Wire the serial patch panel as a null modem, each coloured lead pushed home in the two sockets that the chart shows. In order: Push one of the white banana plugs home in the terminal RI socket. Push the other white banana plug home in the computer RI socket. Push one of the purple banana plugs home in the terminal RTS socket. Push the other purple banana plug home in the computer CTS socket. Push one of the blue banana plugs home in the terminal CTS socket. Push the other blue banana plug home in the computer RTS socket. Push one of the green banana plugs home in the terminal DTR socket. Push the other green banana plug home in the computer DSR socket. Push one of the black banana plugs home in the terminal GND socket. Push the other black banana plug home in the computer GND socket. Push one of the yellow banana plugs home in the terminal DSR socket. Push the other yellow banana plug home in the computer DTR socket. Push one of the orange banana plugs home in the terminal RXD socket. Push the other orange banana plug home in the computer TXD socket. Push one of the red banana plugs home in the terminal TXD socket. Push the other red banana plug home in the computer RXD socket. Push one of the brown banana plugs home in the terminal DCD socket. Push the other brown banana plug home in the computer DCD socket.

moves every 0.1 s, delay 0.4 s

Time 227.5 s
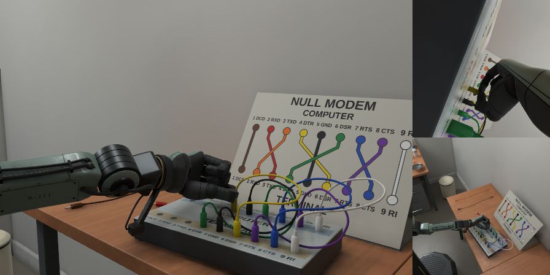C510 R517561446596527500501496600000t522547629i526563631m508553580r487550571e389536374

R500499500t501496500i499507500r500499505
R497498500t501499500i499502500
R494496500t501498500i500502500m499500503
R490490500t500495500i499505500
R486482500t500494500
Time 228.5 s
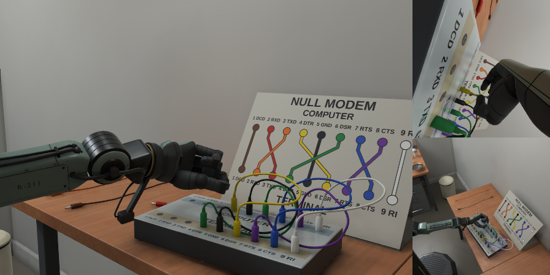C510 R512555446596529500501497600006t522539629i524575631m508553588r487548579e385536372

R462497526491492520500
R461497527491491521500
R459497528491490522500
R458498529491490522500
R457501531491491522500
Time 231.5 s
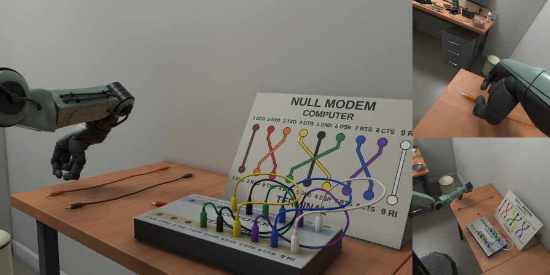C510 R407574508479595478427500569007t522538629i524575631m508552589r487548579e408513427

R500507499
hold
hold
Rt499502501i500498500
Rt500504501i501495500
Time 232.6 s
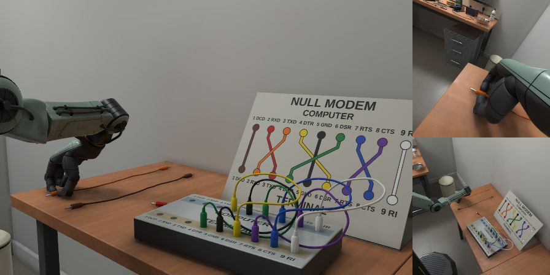C510 R404582505479595478426499567002t523541628i525571631m508552589r487548579e406516424

Rt502516492i503487491m500500496r500500496
Ri503487492
Rt502516493i502486493m500500496r500500497
Rm500500496r500500497
Rr500500497
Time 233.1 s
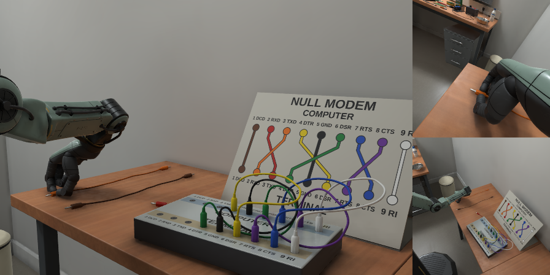C510 R404582505479595478426499567000t523542628i525567630m508552589r487548579e406516424

Rm500500496r500500497
Rm500500496r500501497
R500499500500501499500
R501490499500502496500m500500497r500501497
R501480497501504494500m500501497
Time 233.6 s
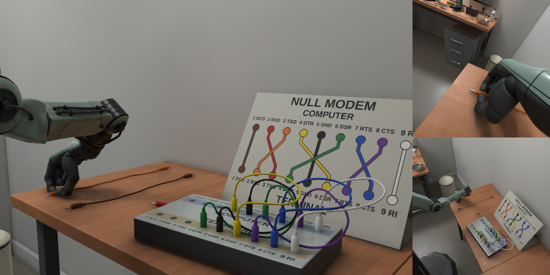C510 R404582505479595478426499567000t522543627i525567630m508553582r487548573e406516424

R502476493502506491500t503514493r500501498
R505477488502507489500t503515492i503485491r499502499
R507478486501507489500
R508478485501508488500r500501499
R510478483502509486500
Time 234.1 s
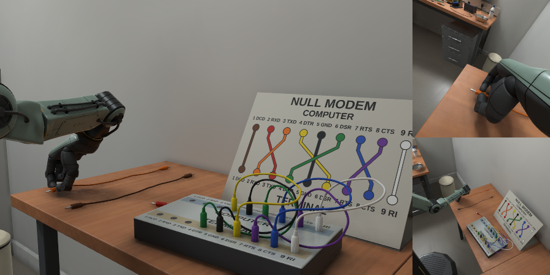C510 R405578505484597480429502570000t522544628i525567630m508553577r487550569e403519420

R511477480502509485500
R512474477502510483500
R514471474503512480500
R518473473503513478500
R523477471502513478500
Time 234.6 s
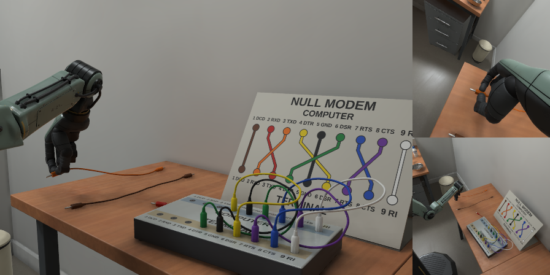C510 R410565497504599485442514580000t523544628i526567631m508554576r486552567e396527408

R529483470502514478500
R535490469503514478500
R541497467503513478500
R545502466503513477500
R547505466503514477500
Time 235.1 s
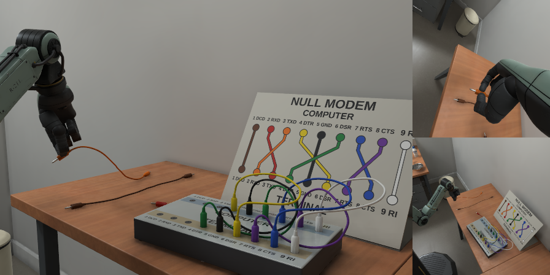C510 R421551482537592486470525592000t523544628i526567631m508554576r487551567e388532394

R548505466503514477500
R549506466503514477500
R549506467503513477500
R549506467502513477500
R549506467503514477500
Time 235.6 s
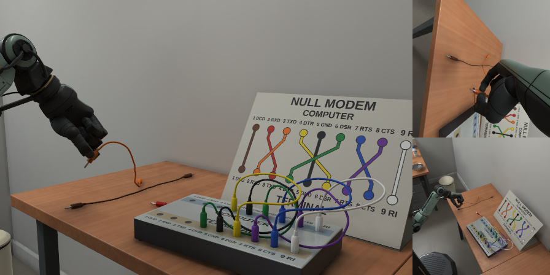C510 R444548464566572478507523597000t523544628i526567631m508554576r487551567e382536376

R547511469503512478500
R542520472502510481500
R531526479501507486500
R517526489500503493500
R507520495
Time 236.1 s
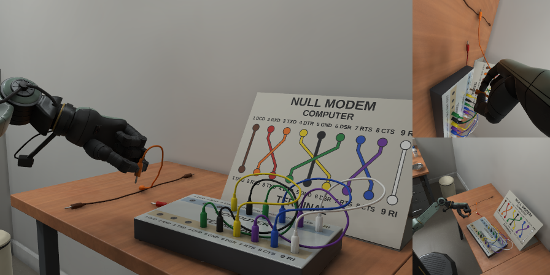C510 R472549444582543461540508591000t523544628i526567631m508554576r487551567e377536363

R502510498500500499500t503513493i502486491
Rt502509496i501490494m500501499r500501499
Rt502505498i501494496
hold
hold
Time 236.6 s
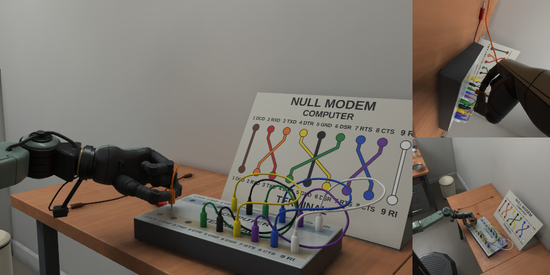C510 R487559434584527453550496586000t523544628i526567631m508554576r487551567e376536363

Rr500500501
hold
hold
R502503501500501502500
R503506501501501503500
